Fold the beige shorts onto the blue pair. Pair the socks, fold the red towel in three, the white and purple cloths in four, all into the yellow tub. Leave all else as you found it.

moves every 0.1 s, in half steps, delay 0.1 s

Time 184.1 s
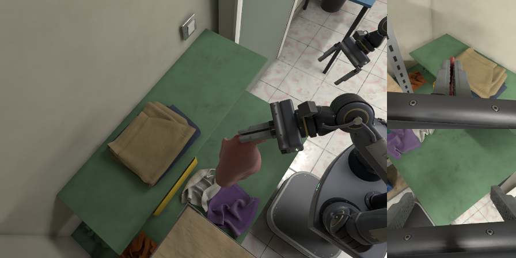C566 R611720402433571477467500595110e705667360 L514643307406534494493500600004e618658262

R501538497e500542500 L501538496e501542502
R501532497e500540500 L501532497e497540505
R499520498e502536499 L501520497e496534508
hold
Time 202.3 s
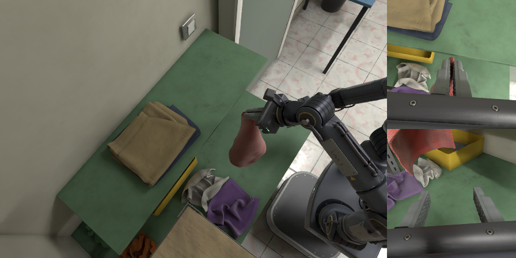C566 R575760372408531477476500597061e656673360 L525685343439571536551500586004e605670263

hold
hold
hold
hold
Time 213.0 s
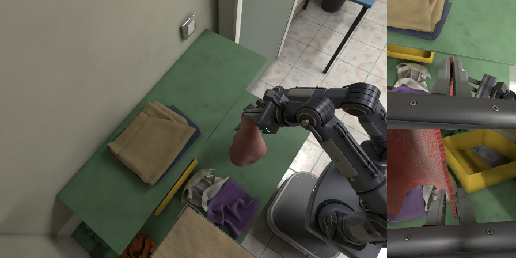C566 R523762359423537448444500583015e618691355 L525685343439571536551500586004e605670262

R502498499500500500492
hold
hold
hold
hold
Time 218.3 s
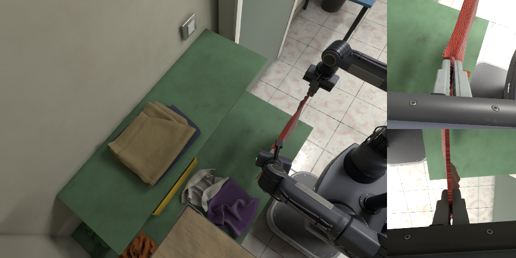C566 R599737389495600493419500559003e657671338 L554736327524576560593499464004e596673240

hold
hold
hold
hold
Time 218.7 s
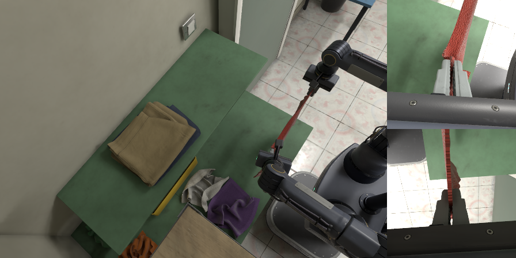C566 R599737389495600493419500559003e657671338 L554736327524576560593499464004e596673240

hold
hold
hold
hold
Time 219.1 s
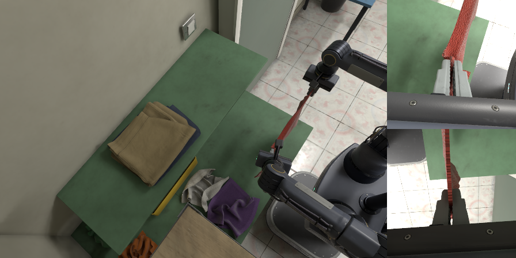C566 R599737389495600493419500559003e657671338 L554736327524576560593499464004e596673240

hold
hold
hold
hold
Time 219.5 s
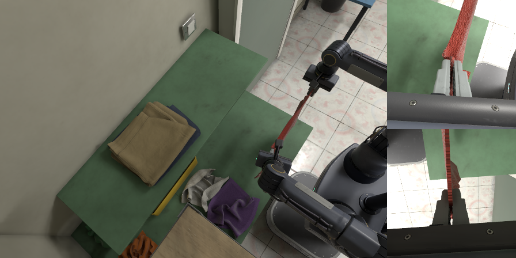C566 R599737389495600493419500559003e657671338 L554736327524576560593499464004e596673240

hold
hold
hold
hold
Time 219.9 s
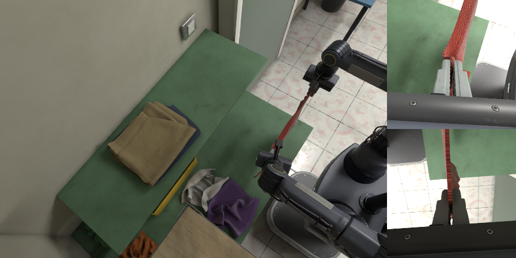C566 R599737389495600493419500559003e657671338 L554736327524576560593499464004e596673240

hold
hold
hold
hold
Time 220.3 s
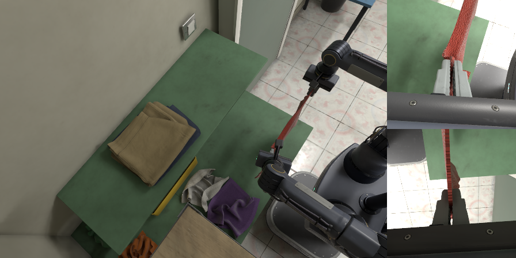C566 R599737389495600493419500559003e657671338 L554736327524576560593499464004e596673240

hold
hold
hold
hold
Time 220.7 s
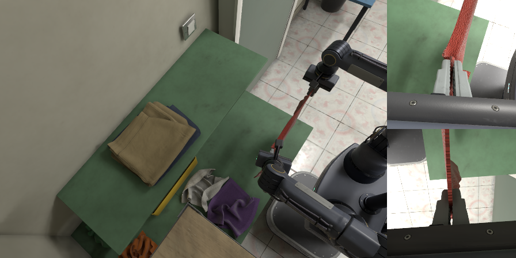C566 R599737389495600493419500559003e657671338 L554736327524576560593499464004e596673240

hold
hold
hold
hold
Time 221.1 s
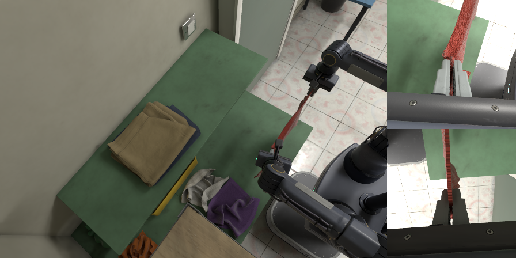C566 R599737389495600493419500559003e657671338 L554736327524576560593499464004e596673240

hold
hold
hold
hold
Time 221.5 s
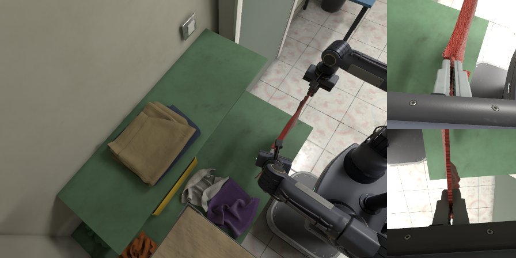C566 R599737389495600493419500559003e657671338 L554736327524576560593499464004e596673240

hold
hold
hold
hold
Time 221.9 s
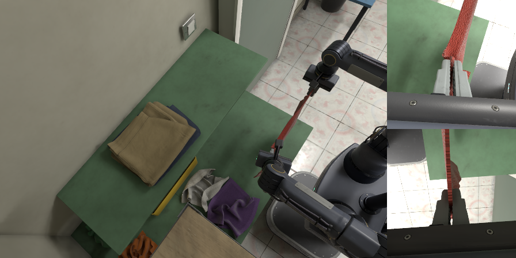C566 R599737389495600493419500559003e657671338 L554736327524576560593499464004e596673240

hold
hold
hold
hold
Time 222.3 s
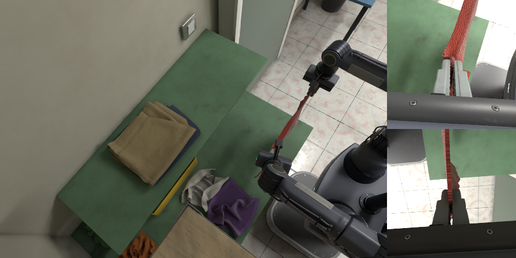C566 R599737389495600493419500559003e657671338 L554736327524576560593499464004e596673240

hold
R516500493 L513498487495502504500
R532502483e530494488 L527500479493502504500
R546504472502500499500 L543502469491504505500
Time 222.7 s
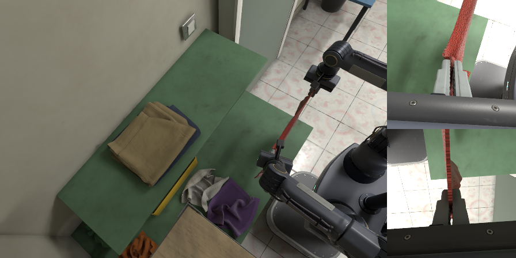C566 R601737388495600493419500559003e659671337 L556736326523577559593500463004e596673238

R556506467 L553506462487504506500e485530423
R558510466501500497500 L555510461487504506500
R556516467 L553512462487506506500
R551518471501500497500 L545514464487506506500
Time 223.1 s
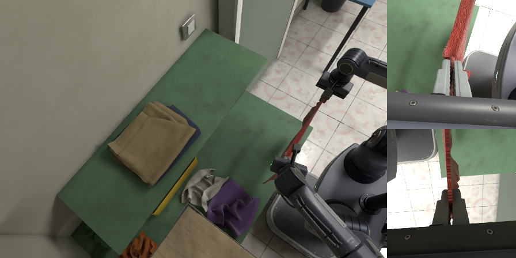C566 R612739381496600495419500559003e671669333 L567738319522582552592500460004e594679223

R546520474 L541516470487504506500
R541524478 L537520471489504504500
R534526481501500497500 L530520476490504503500
R527526485 L524522482491504505500
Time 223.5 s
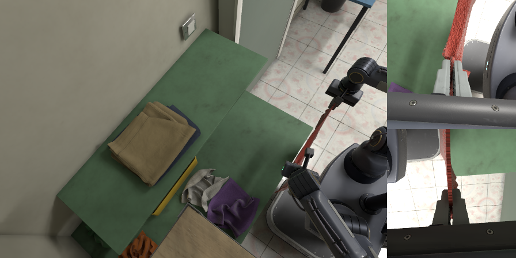C566 R620744375496600495419500559003e678670327 L576742313522586545590499457004e593683215

R522530489 L518526484491504505500
R520540491 L515536487493504504500
R518550492 L515546487493502504500
R515558493 L511554488493502504500
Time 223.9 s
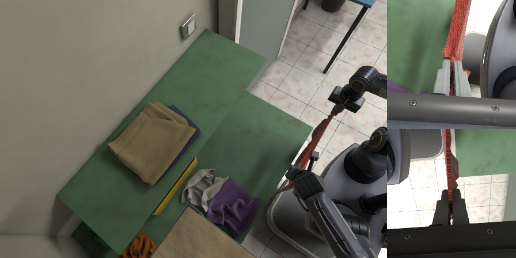C566 R625752372497600495419500559003e680671323 L580749310521589541589499455004e593684214

R513564494 L509558489493502504500
R511562496 L508558491495502504500
R510558497 L506556492495502504500
R506548500 L501548496
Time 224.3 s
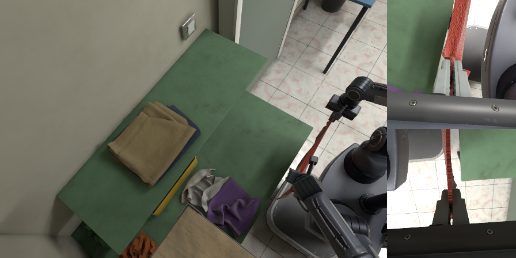C566 R627765371497600495419501559003e679671325 L582762309520591537589499454004e594683216

R501538504 L496536499
R489530512 L485528507
R477524520e469496540 L474524517500502500500
R466518530e457498541 L461518528502502499500
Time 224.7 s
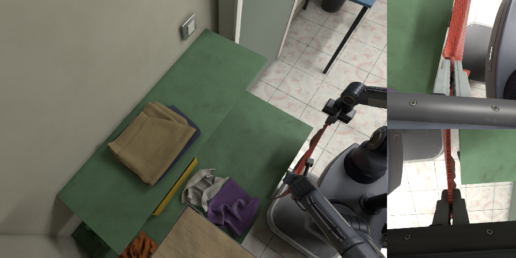C566 R625773372497600495419501559003e676670331 L581769310520591537588499453004e595679223

R457516535e445500537 L450516533504500501500
R452516539e432502531 L442516536504498501500
R450516540e426508524 L441516538504500499500
R452518539e428510519 L445518537504500499500
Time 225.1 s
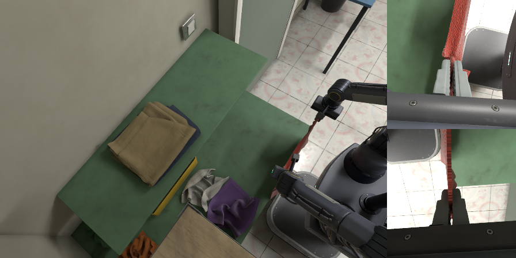C566 R616777379498600495419501559003e664670339 L570773317522589539588499453004e597672244

R457520535e432514518 L450520533504500501500
R462522531e439514518 L454520528504500501500
R465524528e443516519 L458524526
R467526528e445518520 L459528524502500499500
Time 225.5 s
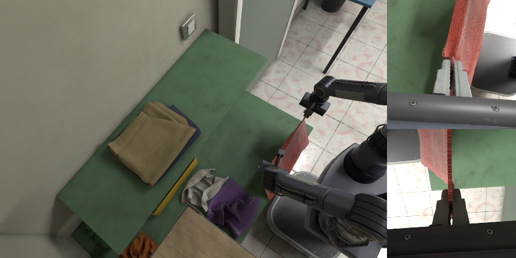C566 R606781386498600495419501559003e650672343 L560778324523587543588499453004e593672263

R467528528e447522519 L459528524504500499500
R469530527e448524521 L459530524
R468530525e451524522 L461532523503500501500
R468532525e453524524 L461532523503500501500
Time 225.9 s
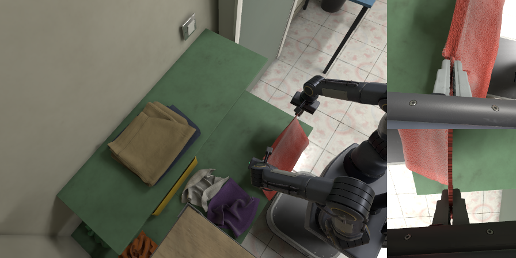C566 R599788391498600495419501559003e639677347 L552785330525586544588499453004e585676275

R471532526e455528523 L461532523
R471532526501500502500e455530523 L462532525502500499500
R469532527 L463532523
R469532527 L463532523e469532540
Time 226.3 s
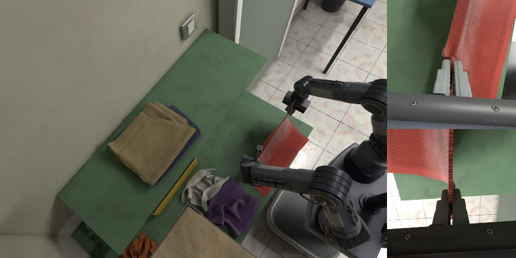C566 R592794396497600495419500559003e629682351 L545792336526585547588499453004e577682284

R471532526 L461532523e471534539
R469530527 L461532523e469536535
R469530527 L461532523e470538531
R469530527 L461532523e472538530
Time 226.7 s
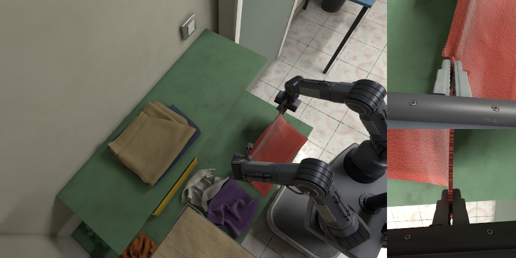C566 R585801401497600496419500559003e621689356 L537799341526585547588499453004e570689291

R469532527 L461532523e472540530
R469532527 L461532523e473540528
R469532527 L463532521e475542525
R469532527 L461532523e475546525
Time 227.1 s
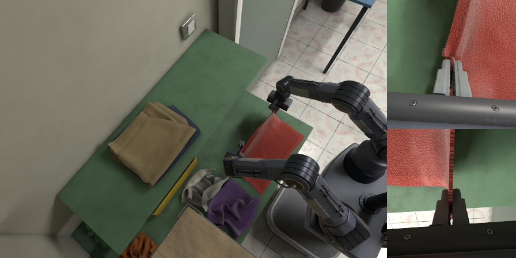C566 R577808406497600496419500559003e614696360 L529806347526585547588499453004e564698297

R469532527 L461532523e476546523
R469532527 L463532523e476548523
R471532526 L463530521e477548520
R476526523 L468524517e482540516
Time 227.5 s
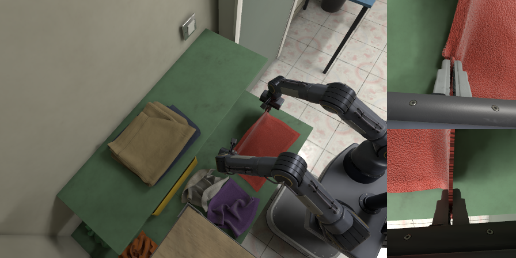C566 R570815412497600496419500559003e608705365 L522814353526585547588499453004e558707302

R484518516 L477518512e487530511
R494508508 L487508504e494516506
Le497508503
R503500503
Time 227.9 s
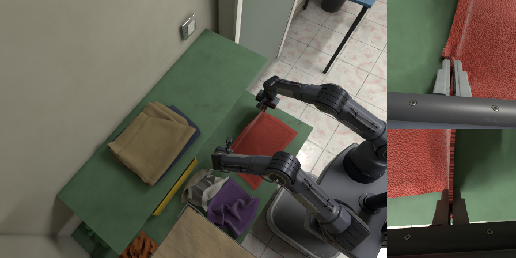C566 R566818414497600496419500559003e605711367 L518817355526585547588499453004e556714305

hold
hold
R499500504500500500510 L497498497501498502510
R494500508500500500515 L495498497499498503513
R491500511 L492498496
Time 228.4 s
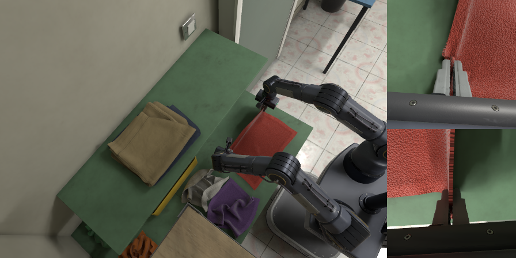C566 R566818415497600496419500559003e605711367 L518817355525584548589500453004e555714304

R489498512500500500519 L493496498498500501521
R490498508 L497496497
R491498505500500500507 L496496495500500500508
R494498502 L496494493
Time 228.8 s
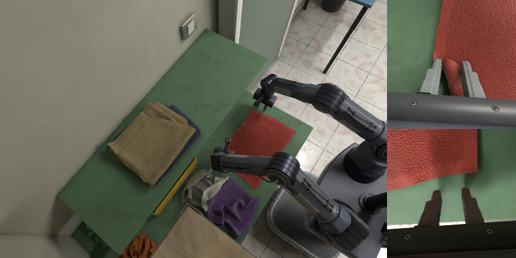C566 R563818417497600496419500558034e605713369 L516817355525585547589499454034e555714304

R496498501500500500506 L496494493501500502505
R500496500 L496494493
R503494501501502502504 L497494490500500500504
R504490501499504503500 L496490487500498500500
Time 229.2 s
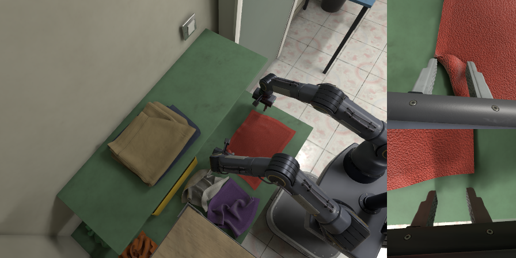C566 R563818418497600496419500559045e604714369 L515816353524585547589500454045e555713303

R510484499499508503503 L496484482500494500503
R516476497497514503500 L498476475498488501500
R520468498495518504500 L498470469498486501500
R527464498493522504500 L499466465496482501500
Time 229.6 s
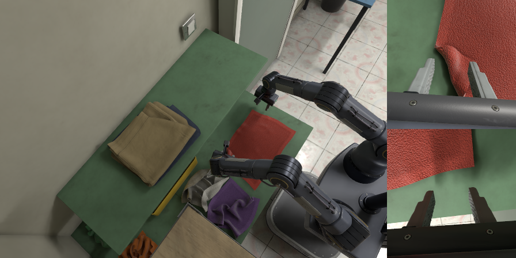C566 R565814418495600494424500565048e606711369 L514812349521585548591500459048e555710301

R528462497494524506500 L498464463496480501500e521464487
R527468498496520506500 L498468467498484501500e520470489
R520476498497516503500 L499478477498490501503
R512486498 L500488487498494501500
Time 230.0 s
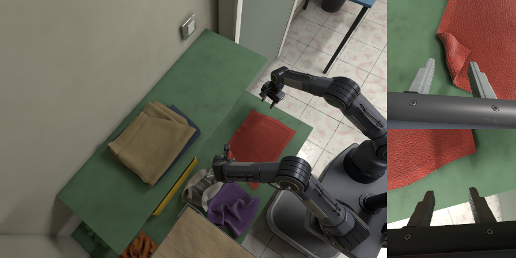C566 R570807417490599492435500576048e612703369 L513806342515586548596500471048e559702297

hold
hold
hold
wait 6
L510500505494494502490
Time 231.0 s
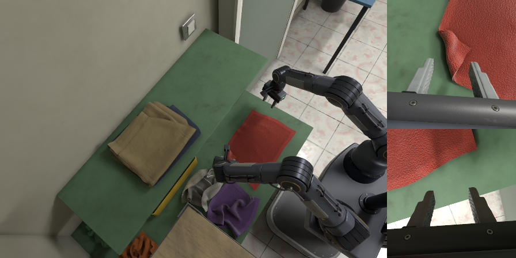C566 R571806417490599491437500577048e613702369 L513805341514587548596500472051e561700296

L518502511489486504472
L528504516482478504500
L533506519476474504460
L535510518474476504470
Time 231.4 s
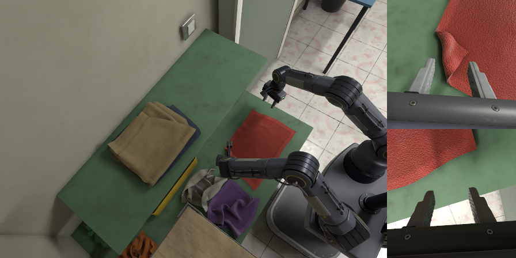C566 R571806417490599491437500577048e613702369 L516806343508590542598500482039e566698301

L535514516476476504475
L532514513477478501500
L527514512481482500500
L526518508481484500500
